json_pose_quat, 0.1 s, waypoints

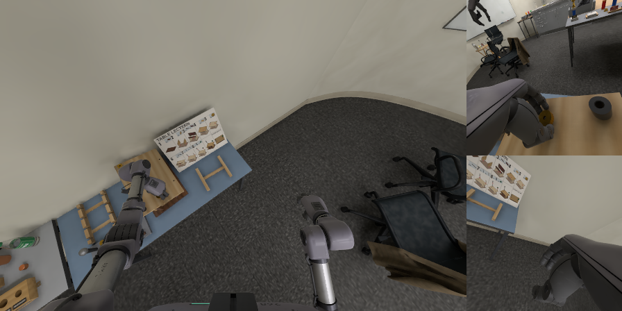R 272 -305 354, -6 -12 -99, 99 8 -7, 40, tips 15 19 124, 23 74 125, 5 74 125, -11 40 66, -27 38 59. L 354 418 185, -17 20 -97, 30 94 14, 28, tips 15 -28 123, 23 -73 125, 5 -71 124, -11 -40 64, -27 -37 58. Base. Head 0 67. Camera 218 0 1074, 39 0 -92, 0 -100 0
{"right": {"position": [0.272, -0.305, 0.354], "rotation": [0.017, 0.676, 0.734, -0.066], "gripper": 0.040, "thumb": [0.015, 0.019, 0.124], "index": [0.023, 0.074, 0.125], "middle": [0.005, 0.074, 0.125], "ring": [-0.011, 0.040, 0.066], "little": [-0.027, 0.038, 0.059]}, "left": {"position": [0.354, 0.418, 0.185], "rotation": [0.098, -0.143, -0.981, -0.087], "gripper": 0.028, "thumb": [0.015, -0.028, 0.123], "index": [0.023, -0.073, 0.125], "middle": [0.005, -0.071, 0.124], "ring": [-0.011, -0.040, 0.064], "little": [-0.027, -0.037, 0.058]}, "base": [0.000, 0.000, 0.000], "head": [0.000, 1.169]}

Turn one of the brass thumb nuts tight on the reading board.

{"right": {"position": [0.272, -0.305, 0.353], "rotation": [0.014, 0.676, 0.734, -0.069]}, "left": {"rotation": [0.097, -0.143, -0.981, -0.087], "gripper": 0.000, "thumb": [0.017, -0.049, 0.116], "index": [0.022, -0.063, 0.123], "middle": [0.005, -0.062, 0.121], "ring": [-0.011, -0.040, 0.063], "little": [-0.027, -0.037, 0.057]}, "base": [0.000, 0.000, -0.001], "head": [0.002, 1.169]}
